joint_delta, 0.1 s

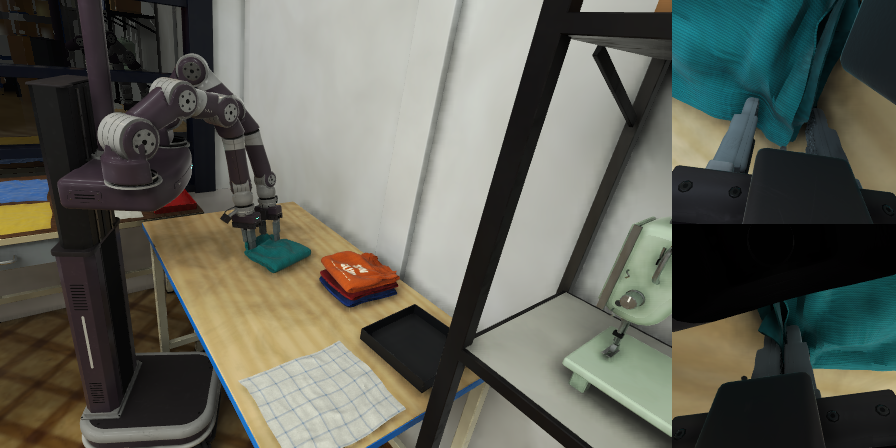R joints -51 58 34 75 -46 16 39, 340 91 29, 17 -10 -98, 82 -53 19, 8. L joints 6 32 89 39 42 17 -165, 410 180 20, 12 -19 -97, -86 46 -20, 46. Torso joints 837. Base. Camera 385 -1184 711, 18 89 -41, 98 -15 11

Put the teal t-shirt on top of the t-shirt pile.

R501500499501501500498499 L499507505483511502491495 B500500500
